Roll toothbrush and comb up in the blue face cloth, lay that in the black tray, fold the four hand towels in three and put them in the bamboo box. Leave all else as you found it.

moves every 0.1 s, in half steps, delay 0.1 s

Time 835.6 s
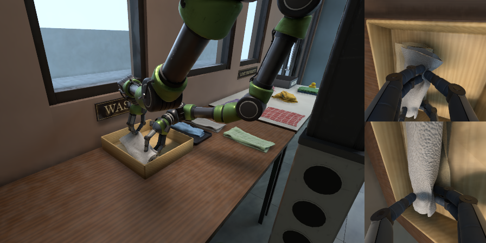C524 R470619443462579452553562559033t500474645i512524646m488525646e572561438 L447611473487598484565521574000t500506645i512491648m488490647e487539396

R503500499t500504500i500496500m500496500
Rt500504500i500496500m500496500
Rt500504500i500495500m500496500
R501498498t500504500m500496500
Rt500504500i500495500m500496500
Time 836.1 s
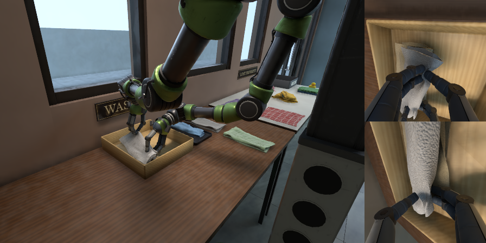C524 R470619443462579452553562559023t500479645i512519646m488520646e572561438 L447611473487598484565521574000t500506645i512491648m488490647e487539396

Rt500504500i500495500m500496500
Rt500504500i500495500m500496500
Rt500505500i500495500m500496500
Rt500505500i500495500m500495500
Rt500505500i500494500m500495500
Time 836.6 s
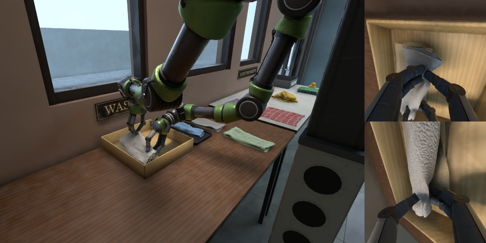C524 R470619443462579452553562559014t500484646i512514647m488515647e572561438 L447611473487598484565521574000t500506645i512491648m488490647e487539396

Rt500506500i500494500m500495500
Rt500507499i500493499m500494500
Rt500502499i500492499m500494500
Ri500491498m500493499
Ri500496498m500492498
Rm500492498
